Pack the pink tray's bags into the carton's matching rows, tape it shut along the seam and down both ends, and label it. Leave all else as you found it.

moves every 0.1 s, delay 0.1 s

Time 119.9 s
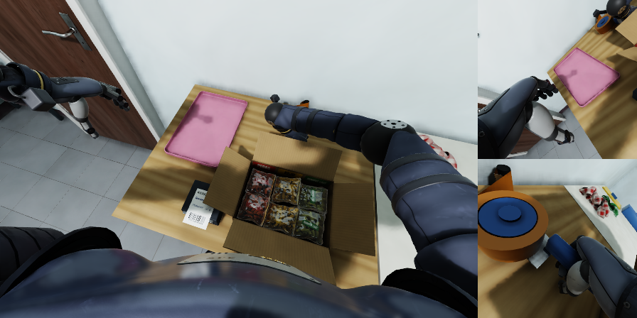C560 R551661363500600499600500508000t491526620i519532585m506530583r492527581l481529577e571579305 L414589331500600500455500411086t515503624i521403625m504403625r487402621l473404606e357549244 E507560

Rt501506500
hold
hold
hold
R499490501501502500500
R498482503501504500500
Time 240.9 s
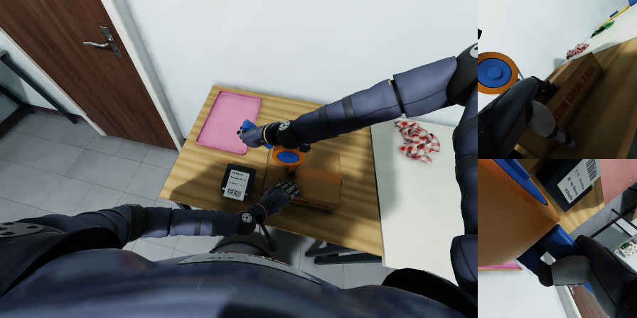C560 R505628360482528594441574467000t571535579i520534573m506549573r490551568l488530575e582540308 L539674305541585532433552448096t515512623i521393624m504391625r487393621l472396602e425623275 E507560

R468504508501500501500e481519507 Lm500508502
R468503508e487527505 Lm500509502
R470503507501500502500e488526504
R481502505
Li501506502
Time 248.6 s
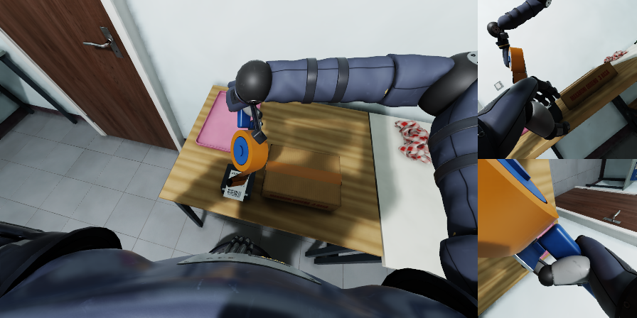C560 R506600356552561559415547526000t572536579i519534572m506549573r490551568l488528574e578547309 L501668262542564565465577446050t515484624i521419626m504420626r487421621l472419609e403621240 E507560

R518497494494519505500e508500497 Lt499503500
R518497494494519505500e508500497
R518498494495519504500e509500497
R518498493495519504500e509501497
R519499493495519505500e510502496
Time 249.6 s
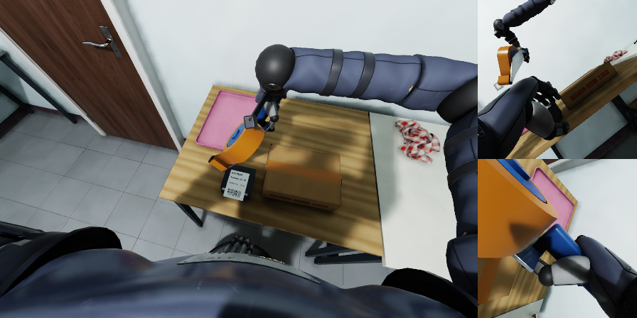C560 R527600348566575509444540572000t572536579i519534572m506549573r490551568l487528574e586549306 L501668262541564565465577446047t515484624i521422626m504422625r487421621l472419609e403621240 E507560

R520503493498520504500e512506494
R520502494499520503500e512505494
R520503494499519503500e514503493
R519503494499518504500e515504492
R511500496499511504500e511502494
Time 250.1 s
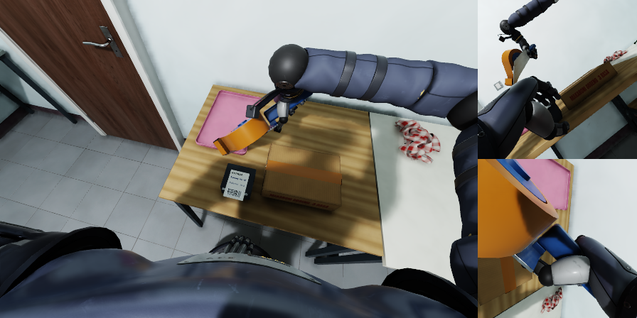C560 R538602344561578485472539588000t572536579i519534572m506549573r490551568l487528574e591550304 L501667262541564565465577446047t515484624i521422626m504422625r487421621l472419609e403621240 E507560

hold
R499499499499500502500
R499499500499500503500
hold
hold
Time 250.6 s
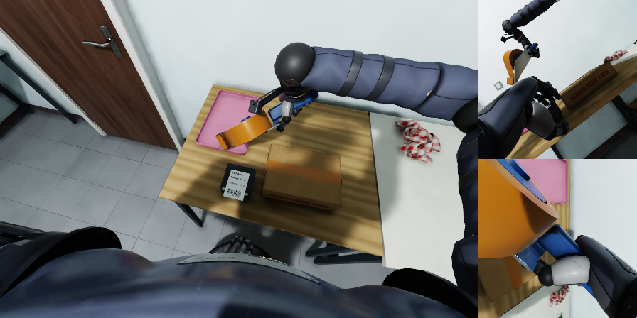C560 R540602343558579481477539589000t572536579i519534572m506549573r490551568l487528574e593551303 L501667262542564565465577446047t515484624i521422626m504422625r487421621l472419609e403621240 E507560

hold
R499499499500500503500
R504500498500504503500
R513502496500512503500
R520504494500518503500
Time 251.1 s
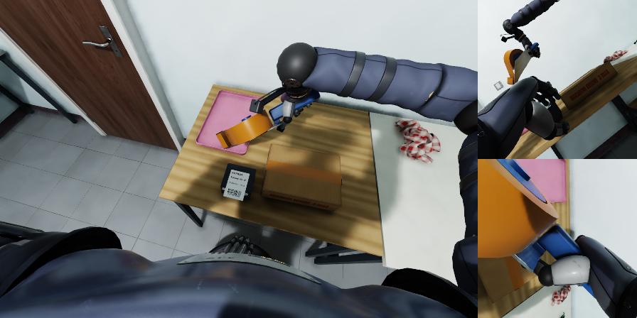C560 R541603342556580479480538590000t572536579i519534572m506549573r490551568l487528574e594551302 L501667262542564565465577446047t515484624i521422626m504422625r487421621l472419609e403621240 E507560

R522505493500520503500e511495493
R521506493501520502500e509492494
R521506493502520501500e509488494
R520507492502519501500e510491493
R521507492502519502500e509494493
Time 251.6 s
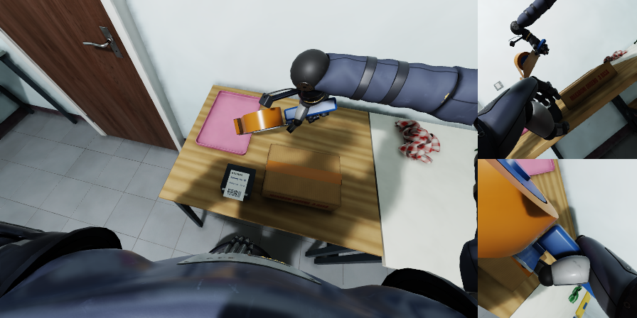C560 R552607338545581462514536592000t572536579i519534572m506549573r490551568l487528574e599550299 L501668262541564565465577446047t515484624i521422626m504422625r487421621l472419609e403621240 E507560

R521507492502520502500e510494493
R522507493502520501500e511495492
R522508493502519501500e508495492
R522508492502519500500e509494492
R522508492503519500500e509499492
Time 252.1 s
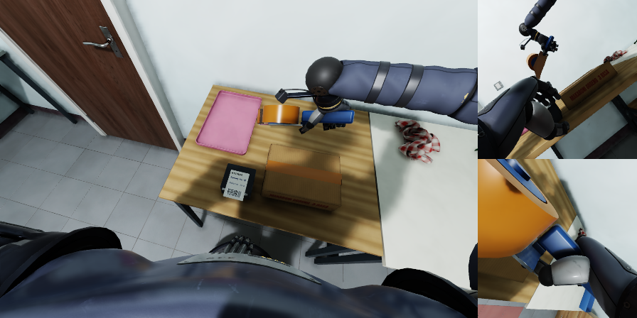C560 R563612333530582451546533582000t572536579i519534572m506549573r490551568l487528574e604546295 L501667262541564565465577446047t515484624i521422626m504422625r487421621l472419609e403621240 E507560

R521509492503519499500e510501491
R522511491504519498500e506497494
R522512491504519497500e506497494
R522512492505519497500
R521512492505519496500
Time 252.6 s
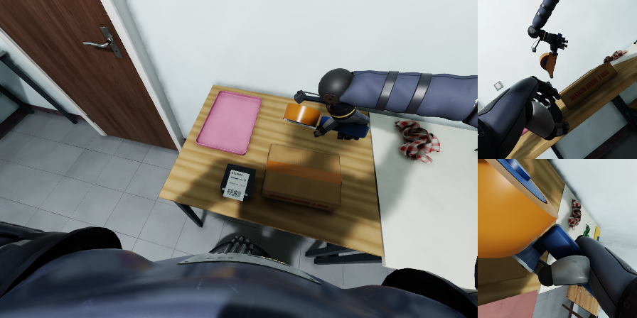C560 R574618329516583446574525562000t572536579i519534572m506549573r490551568l487528574e607545292 L501667262541564565465577446047t515484624i521422626m504422625r487421621l472419609e403621240 E507560

R521512491504518496500e504498495
R522513491504518496500e505496495
R521512492505518496500e506502494
R521514491505519495500
R522517490505518495500
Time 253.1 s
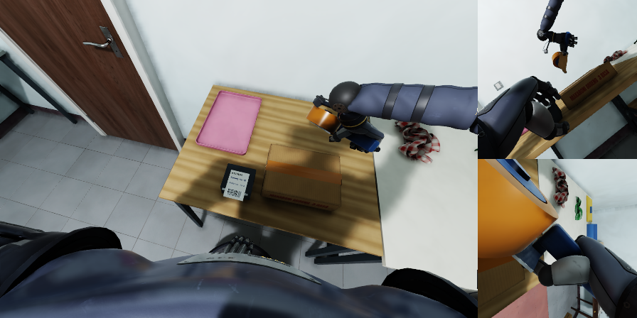C560 R585626324506585447593514534000t572536579i519534572m506549573r490551568l487528574e610547289 L501668262541564565465577446047t515484624i521422626m504422625r487421621l472419609e403621240 E507560

R522520490506518494500
R521523491507517492500
R521526491506517491500
R521528491505517491500
R521529491505517491500e497516501
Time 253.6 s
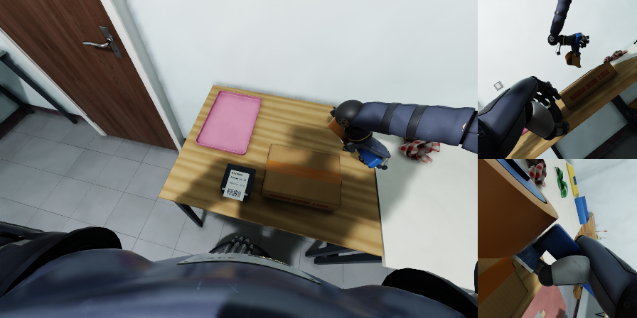C560 R597639319502588452600499502000t572536579i519534572m506549573r490551568l487528574e612554287 L501667262541564565465577446047t515484624i521422626m504422625r487421621l472419609e403621240 E507560

R521530491505516491500
R521530491506516491500
R520529491506516491500
R520528491505516491500
R517524493505514492500
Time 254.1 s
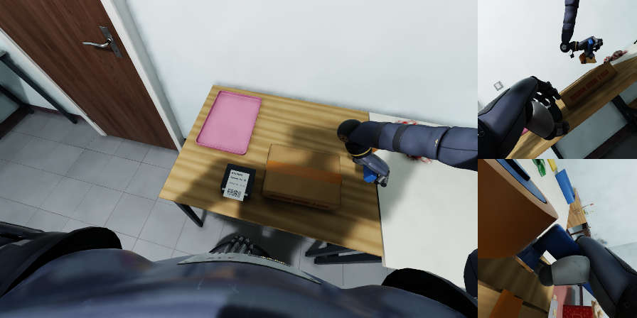C560 R608656315503590457594483471000t572536579i519534572m506549573r490551568l487528574e610565287 L501668262541564565465577446047t515484624i521422626m504422625r487421621l472419609e403621240 E507560

R512517495504510494500
R507509497503506496500
hold
hold
R499498500503499499500
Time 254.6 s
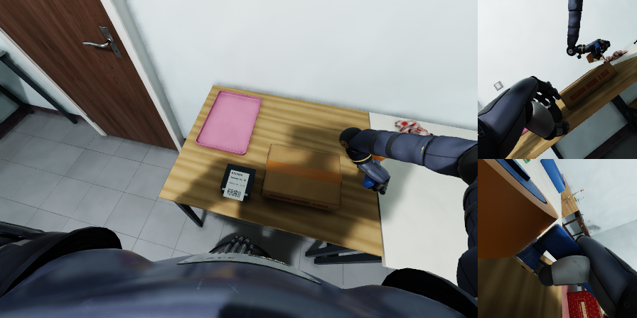C560 R613663313504591458588477458000t572536579i519534572m506549573r490551568l487528574e607571287 L501668262541564565465577446047t515484624i521422626m504422625r487421621l472419609e403621240 E507560

R500498500503500498500
hold
hold
R499499500502500499500 B503500504
B513500517
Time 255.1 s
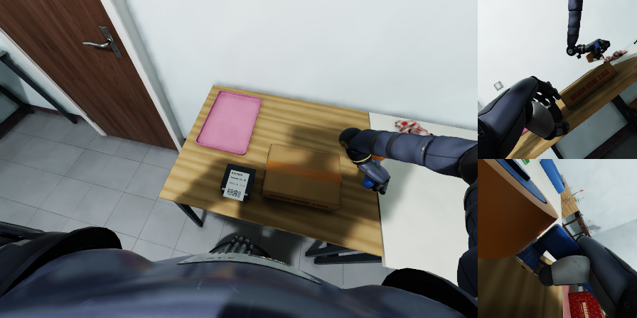C560 R613663313505591459588477458000t572536579i519534572m506549573r490551568l487528574e607571287 L501668262541564565465577446047t515484624i521422626m504422625r487421621l472419609e403621240 E507560

R499499502 B527501536
R499500506502499499500 B539502552
B547503562
R498499504 B550503564
L498500500 B548503561
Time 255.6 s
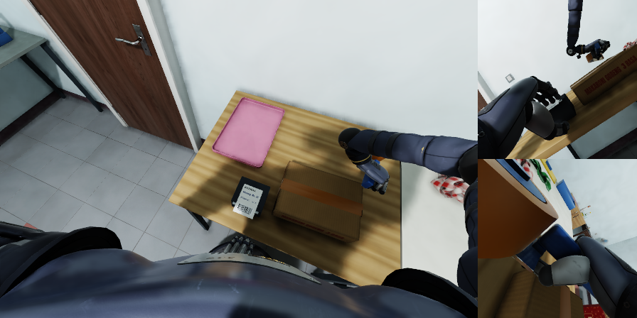C561 R613663313505591460588477459000t572536579i519534572m506549573r490551568l487528574e608571281 L501668262541564565465577446047t515484624i521422626m504422625r487421621l472419609e402621239 E507560

B540502552
B529501538
B516501520
R502498496
R502498495 L501499496
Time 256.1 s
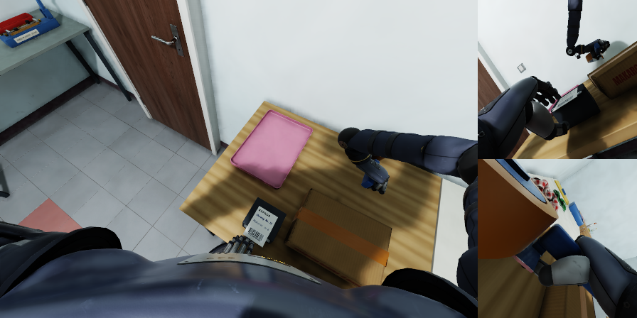C561 R613663313506591459588476459000t572536579i520534572m506549573r490551568l487528574e607571285 L501668261542564564465577446047t515484624i521422626m504422625r487421621l472419609e403621239 E507560

hold
hold
hold
hold
hold
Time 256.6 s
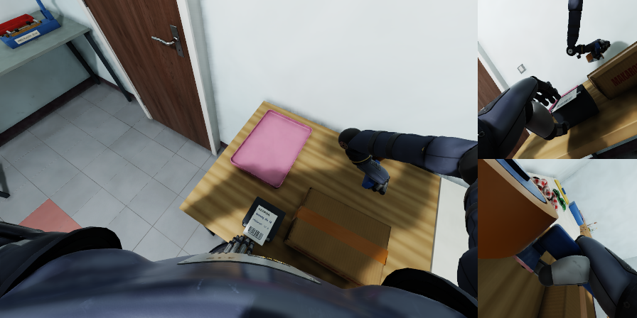C561 R613663313506591460588476459000t572536579i519534572m506549573r490551568l487528574e608571286 L501668262541564565465577446047t515484624i521422626m504422625r487421621l472419609e403621240 E507560

hold
R499509500
R499522501
R498532502
R499535502
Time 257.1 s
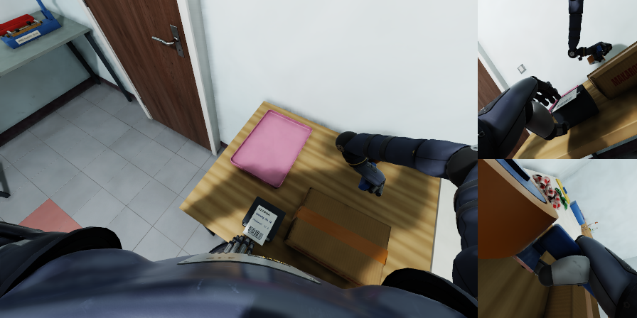C560 R613669313506591459588476459000t572536579i519534572m506549573r490551568l487528574e605574288 L501668262541564565465577446047t515484624i521422626m504422625r487421621l472419609e403621240 E507560

R500530501
R500521500
R500510500
hold
hold
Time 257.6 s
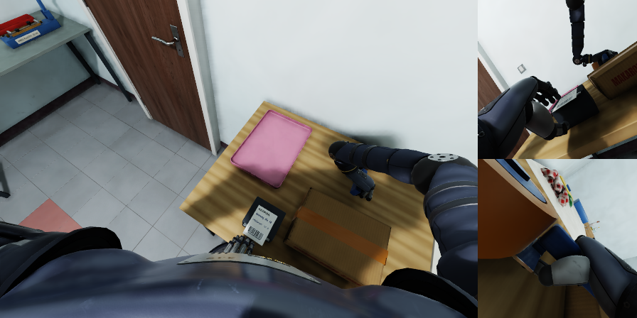C560 R613681313506591459588476459000t572536579i519534572m506549573r490551568l487528574e597585289 L501668262541564565465577446047t515484624i521422626m504422625r487421621l472419609e403621240 E507560

R500498501
Rt499496504
Rt503490514
hold
Rt506492508
Rt508489504
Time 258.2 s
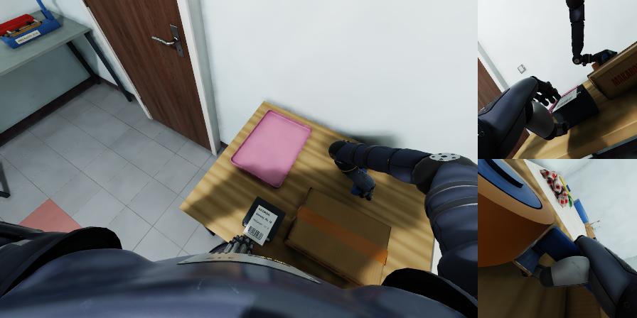C560 R613681314507592461588476458000t574528591i519534573m506549573r490551568l486529573e597585289 L501668262541564565465577446047t515484624i521422626m504422625r487421621l472419609e403621240 E507560

Rt503488508
Rt499488510
Rt497488510
hold
hold
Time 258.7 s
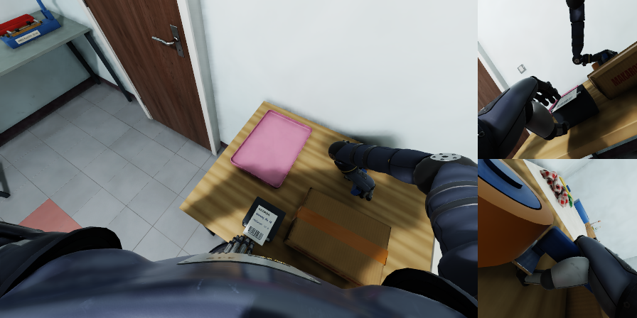C560 R613681314507592462588476458015t577511603i519534573m506549573r490551568l486529573e597584289 L501668262541564565465577446047t515484624i521422626m504422625r487421621l472419609e403621240 E507560

hold
R500496500496500503500t501497501i500500498l501500498
R500492501494500504500t500501499i500499500l500501500
R500493501496500504500t500500499i500501500m500501500l499500500
Rt501499499i500502501m500501501r499501501l498501500
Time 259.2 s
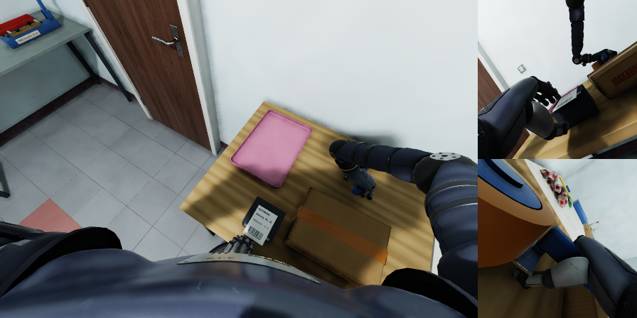C560 R613679314505591458588476459021t577505606i519534574m506549573r490551568l486530575e597584289 L501668262541564565465577446047t515484624i521422626m504422625r487421621l472419609e403621240 E507560

Rt502497499m500502501r499502501l498501500
Rt488490509i502507519m499504518r498501514l493509514
Rt464486517i503530544m499519542r496512539l489535530
Rt443489517i501541543m498539546r497522544l493557529
Rt448496509i500536525m498530527r497533533l497561509
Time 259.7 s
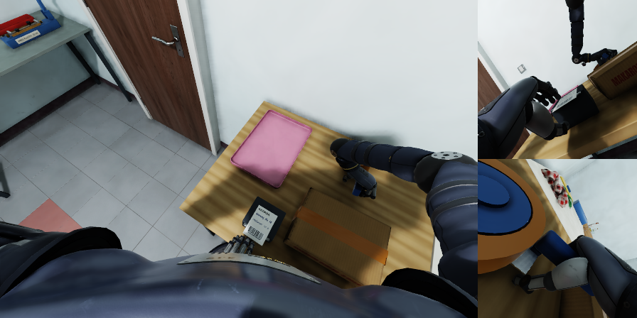C560 R613679314504590457589477460038t564495615i521543600m505553595r488552587l479542594e597584289 L501668262541564565465577446047t515484624i521422626m504422625r487421621l472419609e403621240 E507560

Rt478503503i500524507m501520509r499520513l497531498
Rt493507501i500515502m501507502r500513504l499506498
Rt499508500i500511500m501506502r501506501l499497501
Rt497507500i500506500m500504501r501506501
Rt498505500i500503500r501506501l500503499
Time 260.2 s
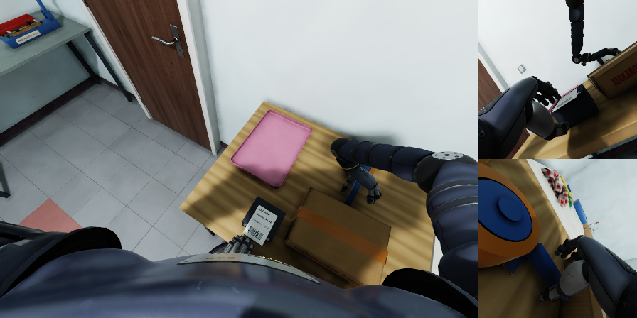C560 R613679314503590457589477460077t517497625i521588625m504589625r486586620l473590609e598584289 L501668262541564565465577446047t515484624i521422626m504422625r487421621l472419609e403621240 E507560

Rt499503500i500502500
Rr501503501
hold
hold
Rl500501500
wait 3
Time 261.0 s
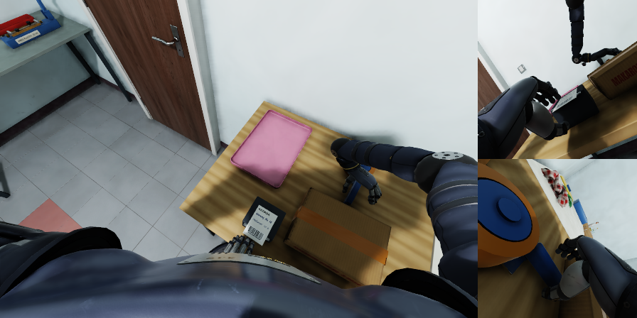C560 R613679314503590457589477460075t516502625i521592625m504591625r488593622l472594608e598584289 L501668262541564565465577446047t515484624i521422626m504422625r487421621l472419609e403621240 E507560

hold
R501500501
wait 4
R499498500
R500489500e506490502
R500477500
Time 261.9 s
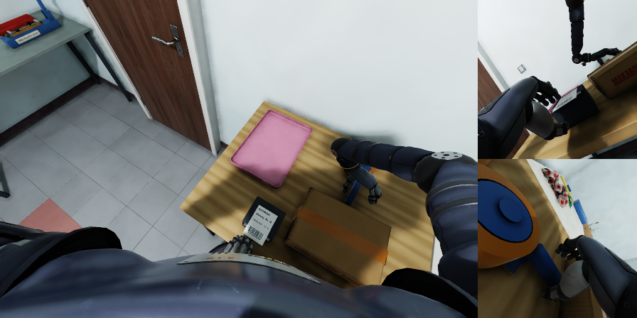C560 R613678314503590457589477460075t516502625i521592625m504591625r488593622l472594608e597584289 L501668262541564565465577446047t515484624i521422626m504422625r487421621l472419609e403621240 E507560

R500465500
R500459499
R500459495500496501500
R499465490501491501500e525470486
R498478485502486501500
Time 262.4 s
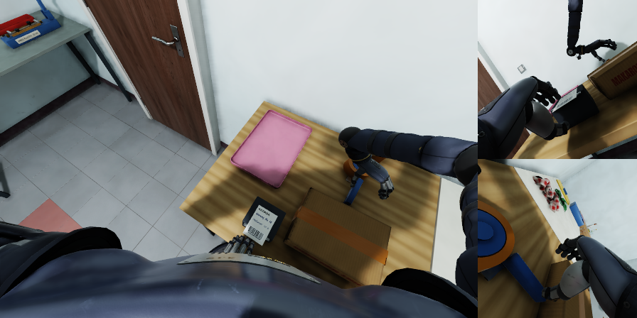C560 R613661313504590457590478462075t516502625i521592625m504591625r488593622l472594608e608571286 L501668262541564565465577446047t515484624i521422626m504422625r487421621l472419609e403621240 E507560

R498490483503482502500
R498496481503481503500
R498497481503481502500
R498496481503481502500
R498496481503481502500
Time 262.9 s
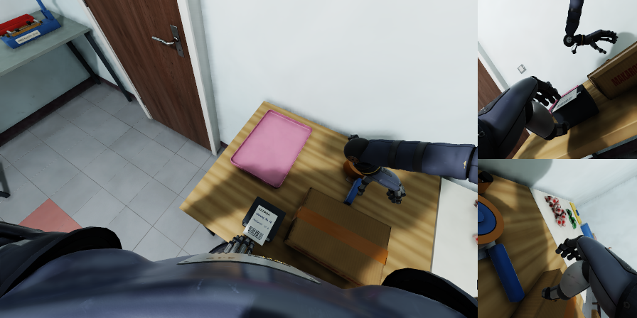C560 R613654305513593465598482490075t516502625i521592625m504591625r488593622l472594608e619562277 L501668262542564565465577446047t515484624i521422626m504422625r487421621l472419609e403621240 E507560

R498497481503482502500
R498497481503482502500e515497472
R498497481504481502500e515499468
R499497482503482502500e513501467
R499498488502489502500e508501477
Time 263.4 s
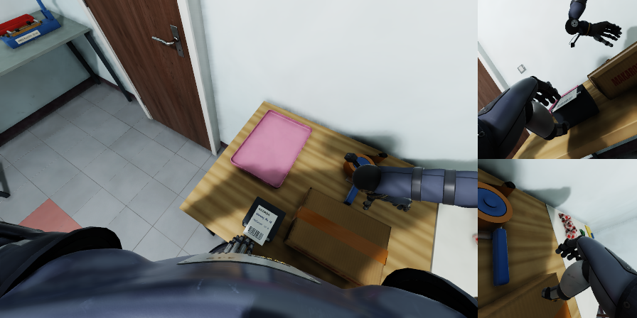C560 R612653295520595477596485524075t516502625i521592625m504591625r488593622l472594608e627559263 L501668262542564565465577446047t515484624i521422626m504422625r487421621l472419609e403621240 E507560

Re503501490 L500500500
hold
hold
hold
Re501507493
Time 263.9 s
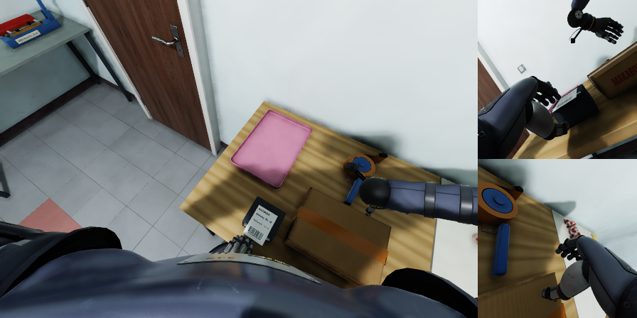C560 R612652292521596481594486533075t516502625i521592625m504591625r488593622l472594608e629560256 L501668262541564565465577446047t515484624i521422626m504422625r487421621l472419609e403621240 E507560

Re502513486
R500500499e502515483
Re500515485
Re500514485
Re499514486
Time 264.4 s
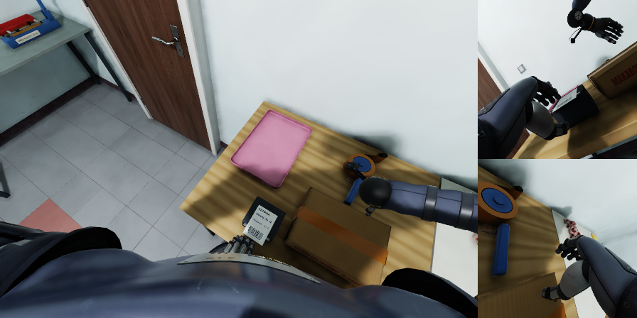C560 R611652292521596481594486532075t516502625i521592625m504591625r488593622l472594608e629565251 L501668262541564565465577446047t515484624i521422626m504422625r487421621l472419609e403621240 E507560

Re499514486
Re498514487
Re498514487
Re497514487
Re497514487
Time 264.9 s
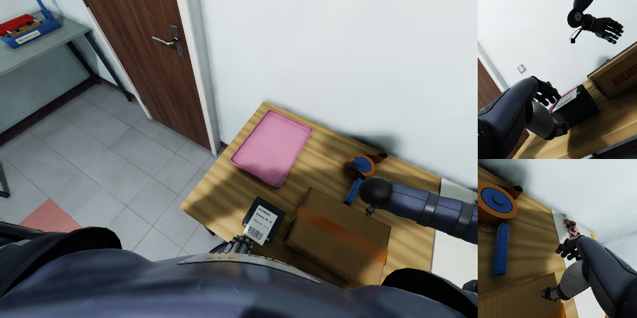C560 R612652292521596480594486532075t516502625i521592625m504591625r488593622l472594608e629572243 L501668262541564565465577446047t515484624i521422626m504422625r487421621l472419609e403621240 E507560

Re496514487
Re495516486
Re494516486
Re493518485
Re491519484
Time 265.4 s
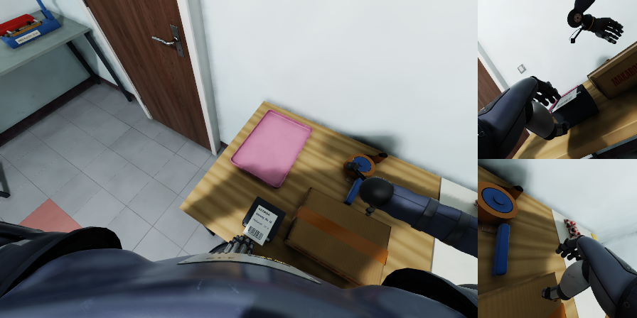C560 R611652292521596481594487532075t516502625i521592625m504591625r488593622l472594608e627580236 L501668262541564565465577446047t515484624i521422626m504422625r487421621l472419609e403621240 E507560

Re489521484
Re488522483
Re485524483
Re482525482
Re480526482
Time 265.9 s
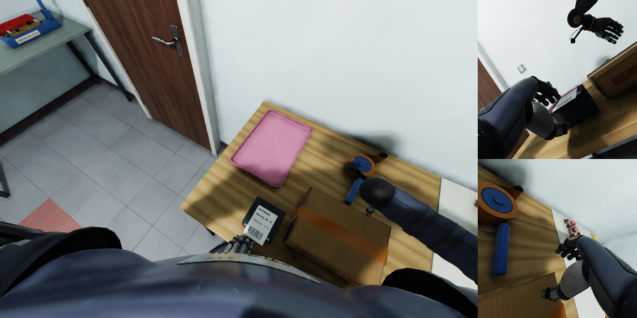C560 R612652292520596481594487532075t516502625i521592625m504591625r488593622l472594608e621591227 L501667262541564565465577446047t515484624i521422626m504422625r487421621l472419609e403621240 E507560

Re477527483
Re473528484
Re470528485
Re469526487
hold
